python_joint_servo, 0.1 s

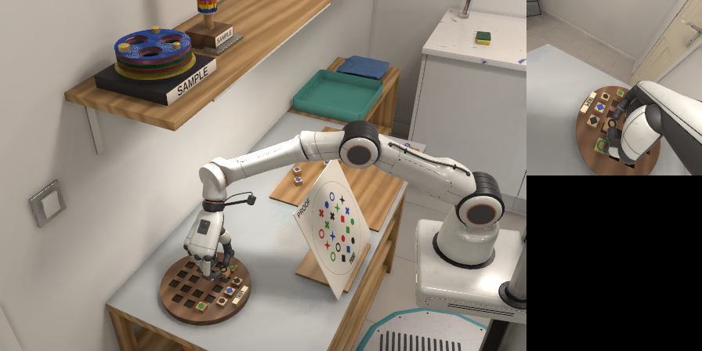R joints -3 59 56 13 78 -103, 740 160 816, -20 -6 -98, 29 95 -12, 8, tips 24 43 155, 26 84 157, 9 62 97, -15 58 86, -31 57 78. Torso joints 485. Base. Camera 368 1173 1971, 18 -78 -60, -98 -22 -2
arm.servo_j([-0.058, 1.032, 0.978, 0.226, 1.360, -1.793])
arm.gripper.move(0.008)
arm.move_thumb(0.024, 0.043, 0.155)
arm.move_index(0.026, 0.084, 0.157)
arm.move_middle(0.009, 0.062, 0.097)
arm.move_ring(-0.015, 0.058, 0.086)
arm.move_little(-0.031, 0.057, 0.078)
torso.move(0.485)
base.move(0.000, 0.000, 0.000)

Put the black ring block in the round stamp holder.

arm.servo_j([-0.054, 1.075, 0.928, 0.211, 1.398, -1.781])
arm.gripper.move(0.000)
arm.move_thumb(0.025, 0.047, 0.154)
arm.move_index(0.026, 0.081, 0.156)
arm.move_little(-0.030, 0.057, 0.078)
